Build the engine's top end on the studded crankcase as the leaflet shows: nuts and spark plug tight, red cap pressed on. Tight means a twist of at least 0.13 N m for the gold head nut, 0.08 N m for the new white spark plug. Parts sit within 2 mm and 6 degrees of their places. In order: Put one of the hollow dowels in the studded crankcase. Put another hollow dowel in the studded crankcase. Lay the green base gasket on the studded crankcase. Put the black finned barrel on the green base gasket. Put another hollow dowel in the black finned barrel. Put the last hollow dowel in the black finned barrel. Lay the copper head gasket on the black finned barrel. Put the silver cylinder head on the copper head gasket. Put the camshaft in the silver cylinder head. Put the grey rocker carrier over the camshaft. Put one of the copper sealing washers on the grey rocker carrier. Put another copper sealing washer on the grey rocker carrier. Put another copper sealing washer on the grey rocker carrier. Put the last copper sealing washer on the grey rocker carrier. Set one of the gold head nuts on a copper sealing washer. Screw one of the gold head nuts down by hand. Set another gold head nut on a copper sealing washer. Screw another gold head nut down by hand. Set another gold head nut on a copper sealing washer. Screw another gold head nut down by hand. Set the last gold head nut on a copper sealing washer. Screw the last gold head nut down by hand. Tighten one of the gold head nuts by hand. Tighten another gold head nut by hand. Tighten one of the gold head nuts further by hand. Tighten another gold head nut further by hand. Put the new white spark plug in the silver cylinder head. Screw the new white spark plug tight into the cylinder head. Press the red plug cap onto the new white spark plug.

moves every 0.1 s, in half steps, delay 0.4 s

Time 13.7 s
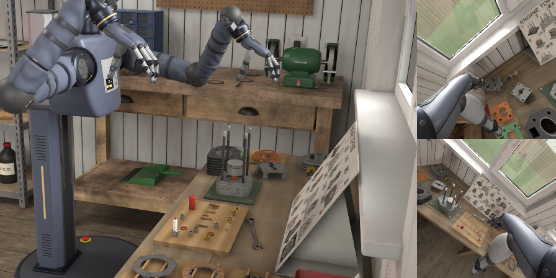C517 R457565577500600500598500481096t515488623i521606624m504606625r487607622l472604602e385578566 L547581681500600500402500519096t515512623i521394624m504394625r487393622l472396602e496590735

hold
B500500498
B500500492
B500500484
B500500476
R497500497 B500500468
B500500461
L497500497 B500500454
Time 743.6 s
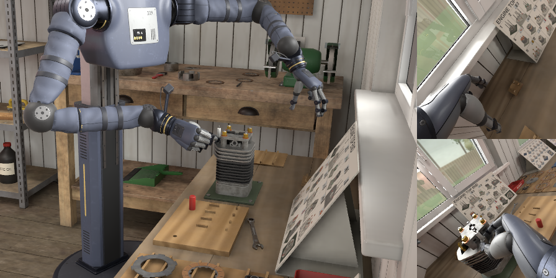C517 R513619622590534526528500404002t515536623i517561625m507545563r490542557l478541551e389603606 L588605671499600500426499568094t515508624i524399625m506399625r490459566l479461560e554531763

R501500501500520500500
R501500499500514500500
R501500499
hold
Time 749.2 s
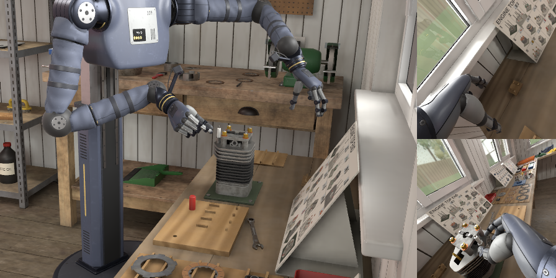C517 R507609624583555498499498400015t515525624i515568625m506543574r490540566l479539559e397610623 L588605671499600500426499568094t515508624i524399625m506399625r490459566l479461560e554531763

R495516466487470515500
R495520463486470512500
R494524465486468512500e468458428
R495522463486468512500
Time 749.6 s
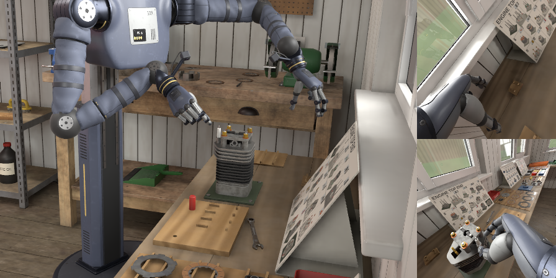C517 R505605622569572508515496401015t515525624i515568625m506543574r490540566l479539559e401608614 L588605671499600500426499568094t515508624i524399625m506399625r490459566l479461560e554531763

R495522463486468512500
R495524463485470511500
R495524463485470511500
R495522466486468512500
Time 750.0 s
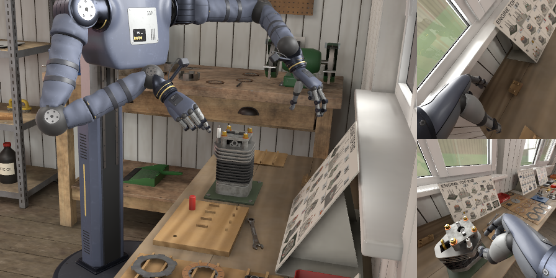C517 R504610615558580516539489409015t515525624i515568625m506543574r490540566l479539559e394599599 L588605671499600500426499568094t515508624i524399625m506399625r490459566l479461560e554531763

R495522466486468512500
R495524466486468512500
R495524466486468512500
R497522465486470512500
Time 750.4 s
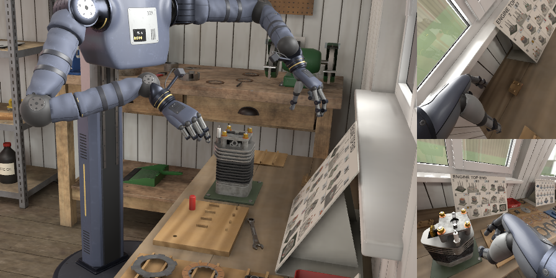C517 R503616607547586519561484422015t515525624i515568625m506543574r490540566l479539559e389589588 L588605671499600500426499568094t515508624i524399625m506399625r490459566l479461560e554531763

R497522465486470512500
R495524466485468511500
R495524466485468511500
R495524466485470514500
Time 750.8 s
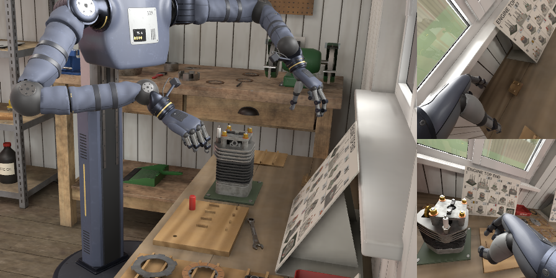C517 R501621599533592519580483442015t515525624i515568625m506543574r490540566l479539559e388580580 L588605671499600500426499568094t515508624i524399625m506399625r490459566l479461560e554531763

R497524468486470512500
R497524468486468512500e520462475
R494524468486468512500
R494522468486468512500
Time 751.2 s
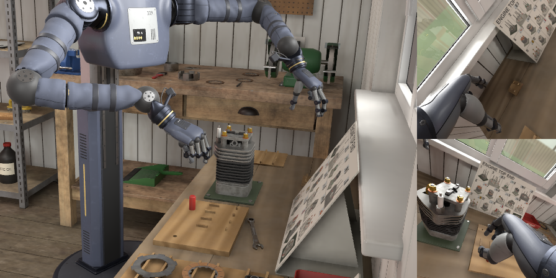C517 R500627591520597515592486464015t515525624i515568625m506543574r490540566l479539559e390572574 L588605671499600500426499568094t515508624i524399625m506399625r490459566l479461560e554531763

R496524469486470512500
R499524472485472511500
R498528482490480508500
R498530490496488504500
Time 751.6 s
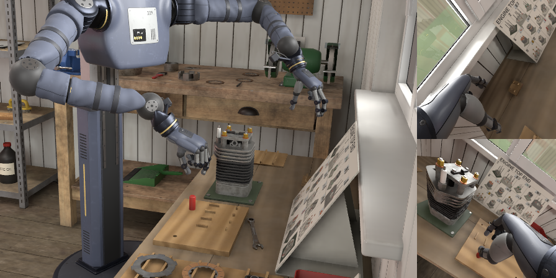C517 R498632584508599508599493489015t515525624i515568625m506543574r490540566l479539559e395565569 L588605671499600500426499568094t515508624i524399625m506399625r490459566l479461560e554531763

R498522496
hold
hold
hold
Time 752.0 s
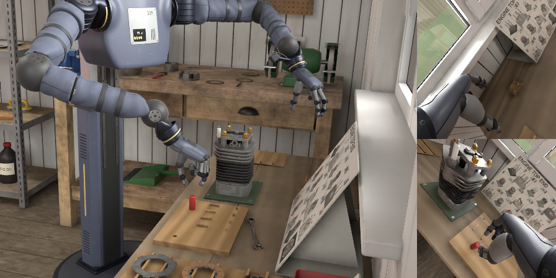C517 R498638578500600501600499507015t515525624i515568625m506543574r490540566l479539559e399564568 L589605671499600500426499568094t515508624i524399625m506399625r490459566l479461560e554531763

R500510500
R500520500
R500524500497498500500
R499522499
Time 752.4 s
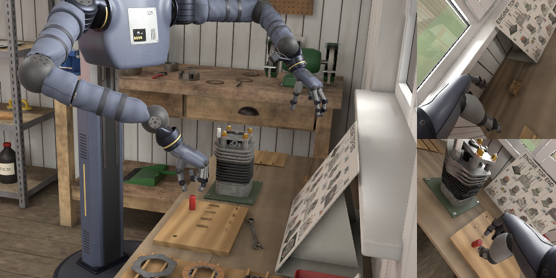C517 R498640578500600500600500509015t515525624i515568625m506543574r490540566l479539559e399564568 L588605671499600500426499568094t515508624i524399625m506399625r490459566l479461560e554531763

R499520501
R500516500
R500508500
R500502500
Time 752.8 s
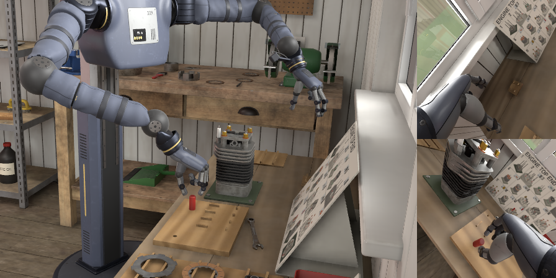C517 R498644578500600499600500509015t515525624i515568625m506543574r490540566l479539559e400566569 L588605671499600500426499568094t515508624i524399625m506399625r490459566l479461560e554531763

hold
hold
Rt500507501i500493501
Rt500501500i500499500
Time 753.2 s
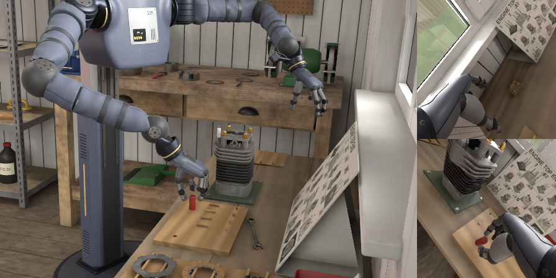C517 R498647578500600499600500509015t515525624i515568625m506543574r490540566l479539559e401567570 L588605671499600500426499568094t515508624i524399625m506399625r490459566l479461560e554531763

Rt500506499i500494498m500500499r500500499l500500499
Rt500504500i500494500m500501500r500500501l500500501
Rt500503501i500497501l500500501
Rt500502501i500503501m500500501
Rt500502499i500498498r500500499l500500499
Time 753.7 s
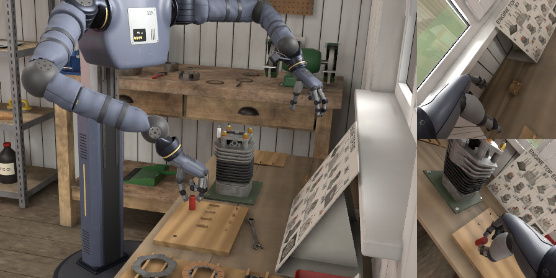C517 R498647578500600499600500509010t515529624i516564625m506543574r490540566l479539559e401567570 L588605671499600500426499568094t515508624i524399625m506399625r490459566l479461560e554531763

Rt501506498i501493497m500500498r500500497l500500497
Rt501509497i502489497m500500497l501500497
Rm500500497r500500497l501501497
Rt501510497m500500497r500500497l501501497
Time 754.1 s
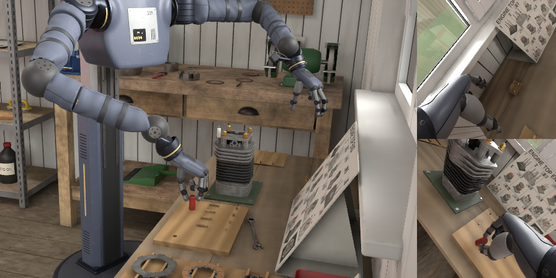C517 R498647578500600499600500509007t515531625i515563625m506544574r490540566l479539560e401567570 L588605671499600500426499568094t515508624i524399625m506399625r490459566l479461560e554531763

Rt501511497i501491497m500500497
Ri501490497m500500497r500500497l500500498
R501492501t501510497m500500497r500500497l500500498
R501480501
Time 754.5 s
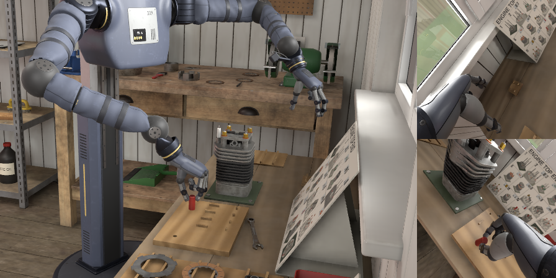C517 R497647578500600499600500509005t515532624i516560625m506544571r491540562l479540556e401567570 L588605671499600500426499568094t515508624i524399625m506399625r490459566l479461560e554531763

R503462511m500500497r499501497l500501498
R510446531
R518434546m500500497l500501498
R521424554501500501500
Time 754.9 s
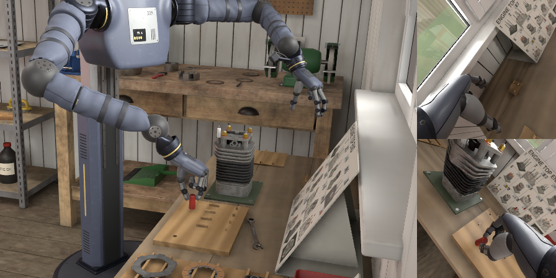C517 R498645578500600499600500509005t515532624i516560625m507544567r491540559l479540553e400567569 L588605671499600500426499568094t515508624i524399625m506399625r490459566l479461560e554531763

R524416560m500501498r500501499l500501499e522482490
R524414560e528480490
R524414560
R524414560m500500499r500502499
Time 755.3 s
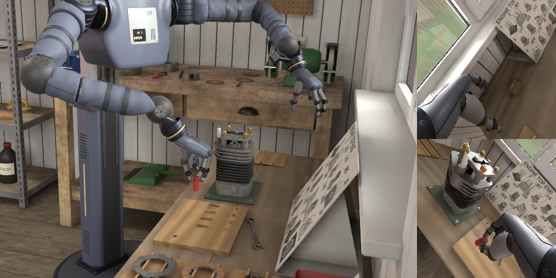C517 R501631587500600499600500509005t515532624i516560625m507544564r490541557l478541551e401564568 L588605671499600500426499568094t515508624i524399625m506399625r490459566l479461560e554531763

R523414561
R523416561
R526432567
R529456575
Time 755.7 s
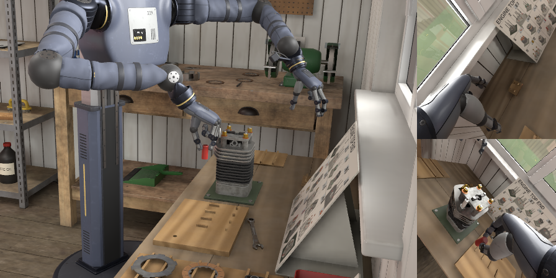C517 R507612601500600499600500509005t515532624i516560625m507545563r490542556l478542551e409561566 L588605671499600500426499568094t515508624i524399625m506399625r490459566l479461560e554531763

R526480569e566500514
R520498550
R511504526
R503504508
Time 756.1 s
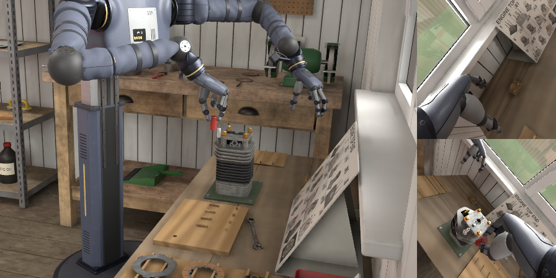C517 R512597616500600499600500509005t515532624i516560625m507545562r490543556l478542551e422559568 L588605671499600500426499568094t515508624i524399625m506399625r490459566l479461560e554531763

hold
hold
hold
R499504499500500494500
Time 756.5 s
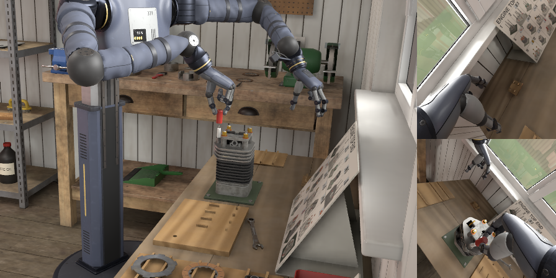C517 R515597623500600499600500509005t515532624i516560625m507545562r490543556l478542551e429559570 L588605671499600500426499568094t515508624i524399625m506399625r490459566l479461560e554531763

R497508497500500492500
R496514499
R499520499
R500522500
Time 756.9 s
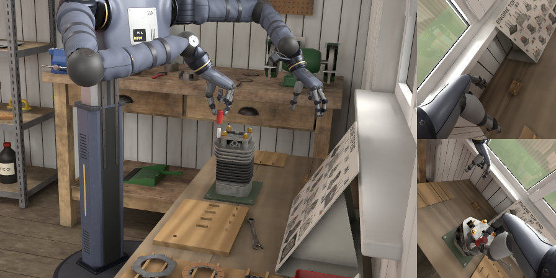C517 R515597623502600499600498509005t515532624i516560625m507545562r490543556l478542551e428560569 L589605671499600500426499568094t515508624i524399625m506399625r490459566l479461560e554531763

R501520501
R501516501
R500512500
R499510499
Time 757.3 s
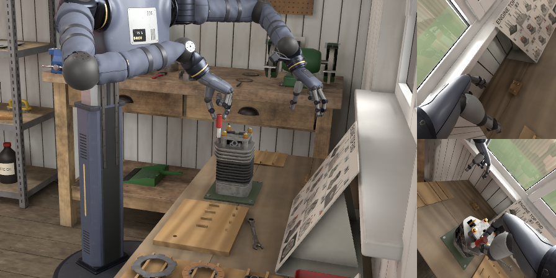C517 R515601622503600499600497509005t515532624i516560625m507545562r490543556l478542551e426562570 L588605671499600500426499568094t515508624i524399625m506399625r490459566l479461560e554531763

R500512500
R500512500
R499510501
hold
